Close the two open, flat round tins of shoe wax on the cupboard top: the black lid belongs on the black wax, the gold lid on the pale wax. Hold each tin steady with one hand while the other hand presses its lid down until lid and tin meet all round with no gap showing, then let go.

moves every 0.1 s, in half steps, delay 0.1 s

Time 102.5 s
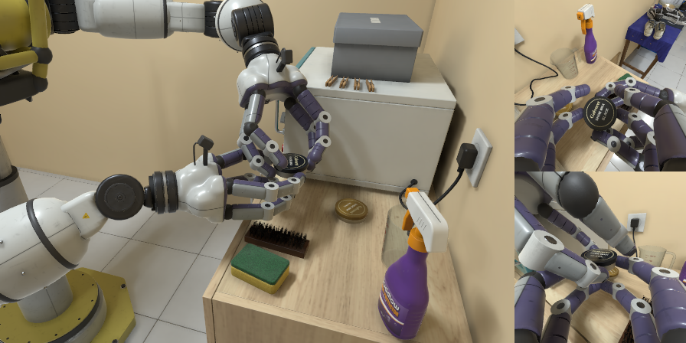C530 R520598412595509530530500405062t529454734i529542734m471510733r471491733e338619335 L523584410526568432406500465063t529548734i529459735m471451734r471548734e473538582

Ri497467489 Lt500501500m500499500r500501500
Ri497467489 Li500500499m500501500
Ri497467490 Lt500499500i500501500
Ri497467490
Ri497467489 Lt500499500i500501500
Ri497467489
Ri497467489 Lt500499500i500501500
Ri497467490 Li500501500
Ri497467490
Ri497467489 L499496503494492496500
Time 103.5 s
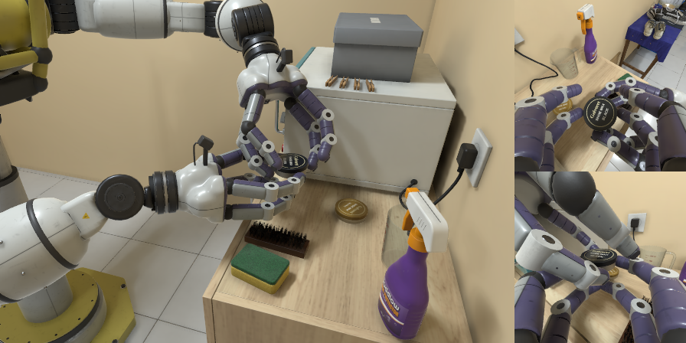C530 R520598412595509530530500405062t529454734i529542734m471510733r471491733e338619335 L523584410526568432406500465079t529552734i529448735m471448735r471552735e473538582

Ri497467489 L498492505487486493500
Ri497467489 L495492507483484493500e491514531
Ri497467490 L496492506483484493500
Ri497467490
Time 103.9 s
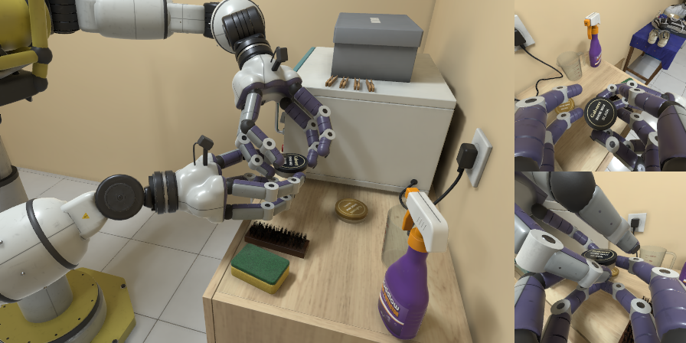C530 R520598412595509530530500405062t529454734i529542734m471510733r471491733e338619334 L523583411533563429410500457078t529552734i529448735m471449735r471552735e472540586

Ri497467490
Ri497467489
Ri497467489 Lt500496500i500505500m500505500r500495500
Ri497467490
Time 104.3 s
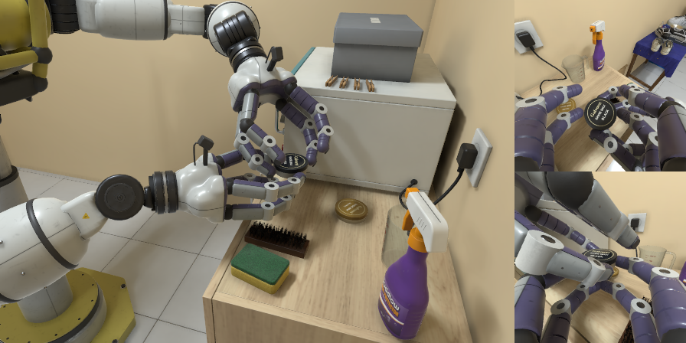C530 R520598412595509530530500405062t529454734i529542734m471510733r471491733e338619335 L523582411538559428411500454078t529552734i529448735m471449735r471552735e472541588

Ri497467490 Lt500496500i500505500m500505500r500495500
Ri497467490 Lt500496500i500505500m500501500r500501500
Ri497467489 Lt500496501i500505500m500499500r500501500
Ri497467489 Lt500496501i500505500m500499500
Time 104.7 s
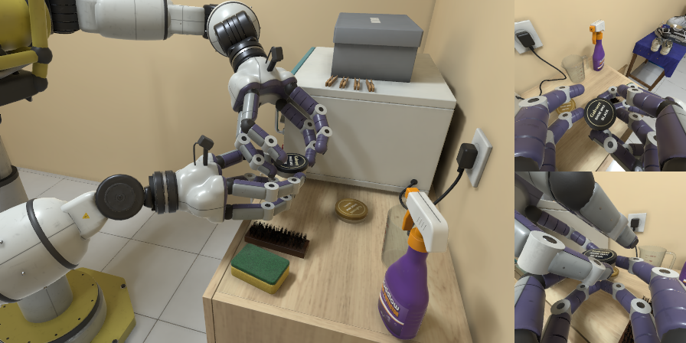C530 R520598412595509530530500405062t529454734i529542734m471510733r471491733e338619335 L523582411537559428411500454068t529547734i529454735m471452735r471549735e472541588

Ri497467490 Lt500496500i500505500m500500499
Ri497467490 Lt500494500i500505500m500501500
Ri497467490 Lt500494500i500505500m500501500
Ri497467490 Lt500495500i500505500m500500501
